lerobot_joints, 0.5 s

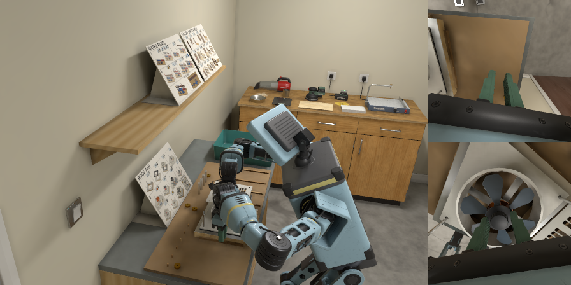R joints 118 18 -84 105 93 -96 -132, 431 -19 120, 0 1 -100, 63 -77 -1, 38. L joints 136 60 -94 118 104 -97 42, 428 281 182, 1 1 -100, 29 96 1, 17. Torso joints 410. Base. Camera 330 1455 1141, 11 -90 -42, -99 -12 2
{"right_j1.pos": 117.5, "right_j2.pos": 17.7, "right_j3.pos": -83.6, "right_j4.pos": 105.0, "right_j5.pos": 93.1, "right_j6.pos": -95.7, "right_j7.pos": -131.7, "right_grip.pos": 35, "left_j1.pos": 135.9, "left_j2.pos": 59.7, "left_j3.pos": -93.8, "left_j4.pos": 118.2, "left_j5.pos": 104.2, "left_j6.pos": -97.3, "left_j7.pos": 42.1, "left_grip.pos": 16, "t1.pos": 410.4, "forward.pos": 0.0, "left.pos": 0.0, "turn_left.pos": 0.0}

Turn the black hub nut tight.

{"right_j1.pos": 116.9, "right_j2.pos": 17.5, "right_j3.pos": -82.9, "right_j4.pos": 104.7, "right_j5.pos": 92.8, "right_j6.pos": -96.5, "right_j7.pos": -148.7, "right_grip.pos": 35, "left_j1.pos": 135.9, "left_j2.pos": 59.7, "left_j3.pos": -93.8, "left_j4.pos": 118.2, "left_j5.pos": 104.2, "left_j6.pos": -97.3, "left_j7.pos": 42.1, "left_grip.pos": 16, "t1.pos": 410.4, "forward.pos": 0.0, "left.pos": 0.0, "turn_left.pos": 0.0}
